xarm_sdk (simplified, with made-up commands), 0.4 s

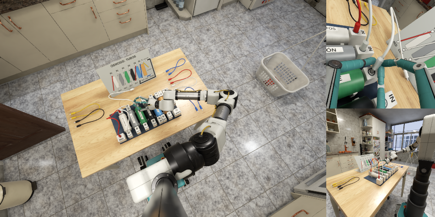R 538 -34 92, 62 64 -46, 74 -68 5, 8, tips 0 -17 199, 6 5 197, -5 4 197. Base. Camera 44 -32 1122, 32 -16 -93, -44 -90 0
arm.set_servo_cartesian([538.3, -33.7, 92.1, 174.3, -62.3, 52.5])
arm.set_gripper_position(39)
arm.move_thumb(0.0, -17.1, 199.3)
arm.move_index(5.9, 4.7, 197.1)
arm.move_middle(-5.3, 4.1, 197.0)
base.move(0.0, 0.0, 0.0)

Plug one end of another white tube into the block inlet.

arm.set_servo_cartesian([532.4, -43.2, 88.5, 174.8, -59.8, 52.1])
arm.set_gripper_position(61)
arm.move_thumb(0.0, 10.5, 188.4)
arm.move_index(-0.9, -14.1, 191.1)
arm.move_middle(-2.8, -12.0, 192.8)
base.move(0.0, 0.1, 0.0)
